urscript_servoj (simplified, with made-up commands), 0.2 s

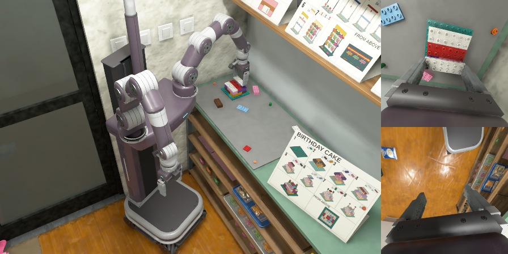R joints 14 8 33 120 0 19 -14, 326 -253 965, 0 0 -100, 0 100 0, 94. L joints 81 40 22 84 0 33 -13, 132 623 911, 0 0 -100, -92 39 0, 88. Torso joints 754. Base. Camera 977 -924 2231, -44 56 -70, 79 61 -2
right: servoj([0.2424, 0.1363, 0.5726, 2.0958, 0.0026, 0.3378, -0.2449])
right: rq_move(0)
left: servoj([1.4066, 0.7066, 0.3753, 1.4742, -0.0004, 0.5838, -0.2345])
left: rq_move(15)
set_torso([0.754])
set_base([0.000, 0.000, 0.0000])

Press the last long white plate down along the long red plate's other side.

right: servoj([0.2432, 0.1369, 0.5727, 2.0954, 0.0018, 0.3377, -0.2450])
left: servoj([1.4002, 0.7176, 0.3757, 1.4642, -0.0030, 0.5736, -0.2421])
left: rq_move(46)
set_base([0.000, 0.000, 0.0001])
